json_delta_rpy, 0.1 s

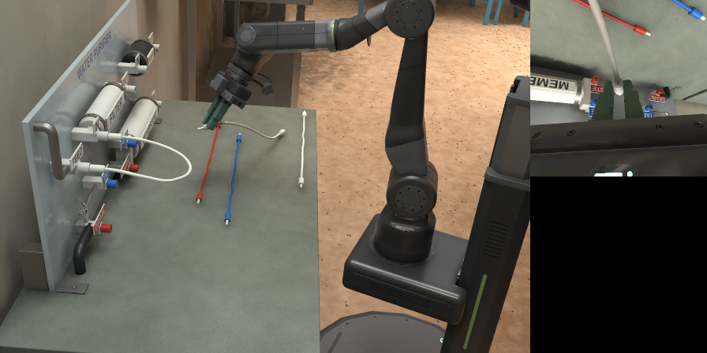R 547 136 176, 32 48 -82, -82 58 2, 12. Base. Camera -177 1373 890, 36 -78 -52, -90 -44 5

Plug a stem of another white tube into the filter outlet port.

{"arm": {"position": {"x": 12.7, "y": 7.6, "z": 14.2}, "rotation": {"roll": 0.1, "pitch": -0.7, "yaw": -5.5}, "grip": 0.00}}
